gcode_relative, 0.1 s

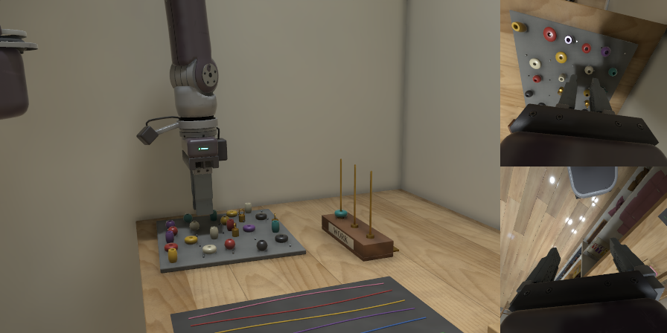R 325 -126 221, 0 0 -100, 0 100 0, 94. L 130 506 56, 1 -1 -100, -70 71 -1, 27. Base. Camera 590 -124 291, -49 85 -21, 87 49 -4

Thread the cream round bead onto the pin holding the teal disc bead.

T2 G91 G1 X-4.1 Y-1.9 Z-1.7
